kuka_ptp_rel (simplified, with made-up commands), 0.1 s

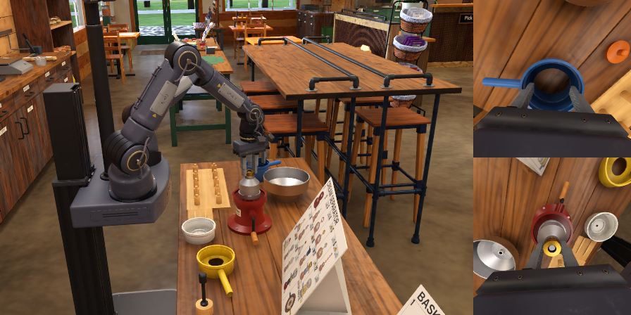R joints -37 45 -22 95 -4 49 88, 469 -54 960, 0 0 -100, -91 -42 0, 35. L joints 26 58 10 71 -37 50 -55, 560 368 816, 0 0 -100, -85 -52 0, 72. Torso joints 563. Base. Camera 272 -1530 1602, 9 93 -37, 99 -11 -2

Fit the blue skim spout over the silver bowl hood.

R: GRIP(52.2)
L: PTP_REL {A1 0.03, A2 0.01, A3 0.01, A4 -0.05, A5 0.01, A6 0.02, A7 -0.06}
L: GRIP(86.0)
